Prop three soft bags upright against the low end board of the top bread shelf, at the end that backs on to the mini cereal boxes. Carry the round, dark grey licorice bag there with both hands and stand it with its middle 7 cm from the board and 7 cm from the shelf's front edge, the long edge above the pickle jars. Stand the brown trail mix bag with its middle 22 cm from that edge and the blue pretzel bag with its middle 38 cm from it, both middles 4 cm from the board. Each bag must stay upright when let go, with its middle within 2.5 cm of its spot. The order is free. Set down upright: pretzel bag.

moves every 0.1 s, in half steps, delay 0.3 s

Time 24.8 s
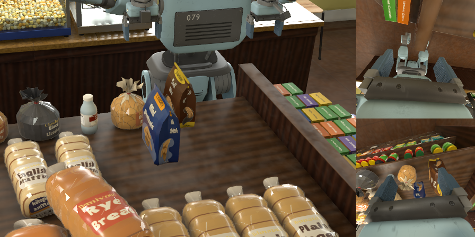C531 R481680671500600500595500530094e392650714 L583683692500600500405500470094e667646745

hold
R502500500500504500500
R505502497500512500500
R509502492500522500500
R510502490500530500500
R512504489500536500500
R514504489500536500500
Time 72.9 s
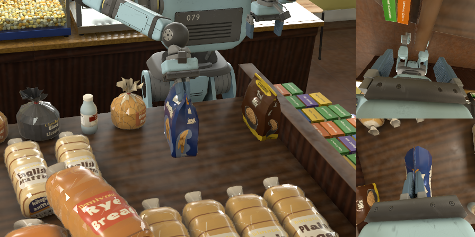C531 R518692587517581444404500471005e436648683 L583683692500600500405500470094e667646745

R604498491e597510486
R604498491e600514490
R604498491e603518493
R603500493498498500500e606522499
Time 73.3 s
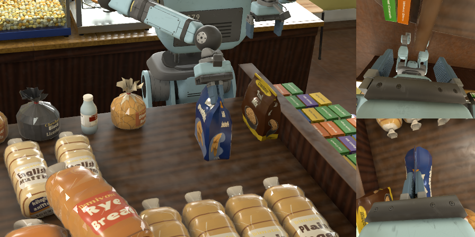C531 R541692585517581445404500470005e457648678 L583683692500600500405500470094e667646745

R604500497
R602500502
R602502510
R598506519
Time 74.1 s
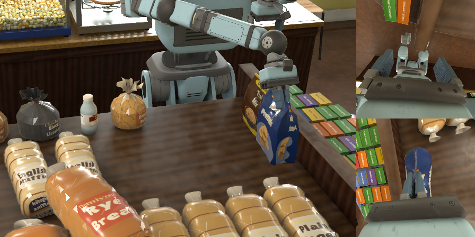C531 R587694586518581444405500470005e505660681 L583683692500600500405500470094e667646745

R500514502
R498502502500500500500
hold
R500498502
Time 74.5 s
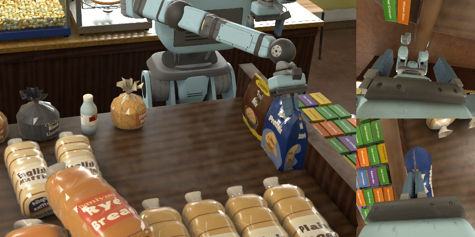C531 R592701587518581444405500470004e512665682 L583683692500600500405500470094e667646745

hold
hold
hold
hold
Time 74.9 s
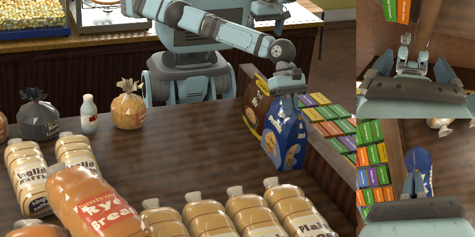C531 R592701588518581444405500470004e511665682 L583683692500600500405500470094e667646745

hold
R502500500500500500540
R500500500500500500540
R500500500500500500540
R500500500500500500540
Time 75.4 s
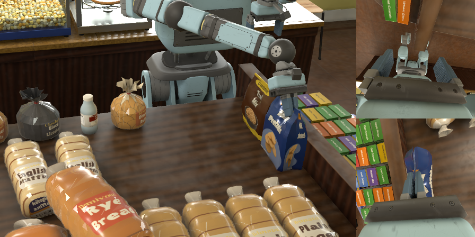C531 R592701587518581444405500470004e511665682 L583683692500600500405500470094e667646745

hold
hold
hold
hold
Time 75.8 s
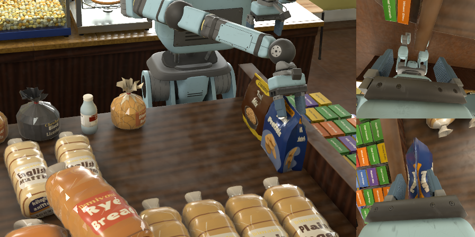C531 R592701587518581444405500470061e511665682 L583683692500600500405500470094e667646745

hold
hold
hold
hold
R500502498
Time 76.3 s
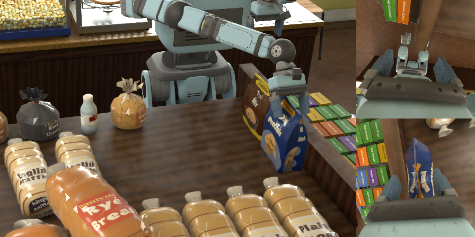C531 R592701587518581444405500470074e511665682 L583683692500600500405500470094e667646745

hold
hold
hold
hold
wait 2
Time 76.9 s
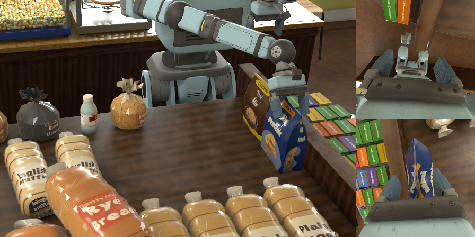C531 R592701587518581444405500470074e512665682 L583683692500600500405500470094e667646745

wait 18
R499478506
R495454513500500500503
R478432521
R459424529502500502500
R430440526504500501500
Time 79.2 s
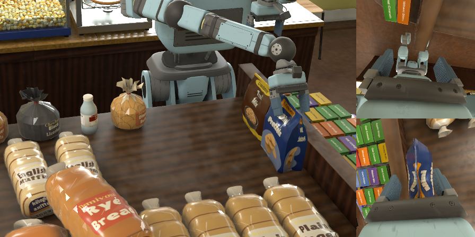C531 R592698588518581444405500470074e511664682 L583683692500600500405500470094e667646745

R407470523507500503500
R393492518509500502500e386456490
R393502516511500502504
R393504517511500502500
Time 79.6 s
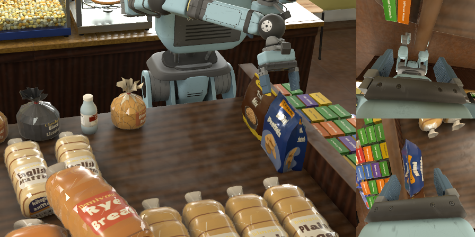C531 R580684594517582445405500470077e497651681 L583682692500600500405500470094e667646745

R393504517509500502500
R391502518509500504500
R391504516509500504500
R393504516509500502500e406494517
